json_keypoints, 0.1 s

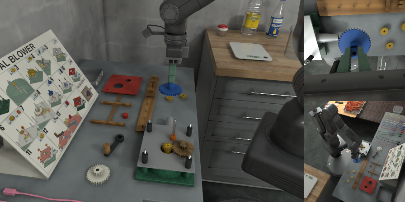R 464 60 160, -1 0 -100, 50 -87 -1, 13. Base. Camera 145 662 514, 46 -70 -55, -82 -57 3
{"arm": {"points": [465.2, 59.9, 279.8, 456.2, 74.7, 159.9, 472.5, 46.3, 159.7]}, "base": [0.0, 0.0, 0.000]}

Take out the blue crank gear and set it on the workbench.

{"arm": {"points": [468.9, 56.1, 225.2, 463.6, 64.6, 105.2, 473.8, 47.1, 105.2]}, "base": [-0.1, -0.1, 0.000]}
